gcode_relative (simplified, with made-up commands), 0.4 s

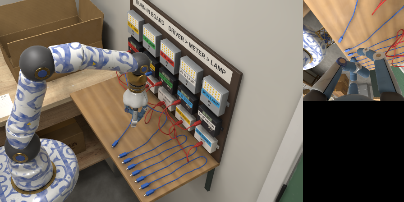R 446 -54 129, -11 -1 -99, 54 -84 -6, 28, tips 0 28 102, 17 9 146, -17 10 146. Base. Camera 25 -831 1053, 40 61 -68, 85 -53 2

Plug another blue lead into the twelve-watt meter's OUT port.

G91 G1 X-25.5 Y-28.7 Z-19.2 A-9.8 B3.2 C-43.3 S28.5
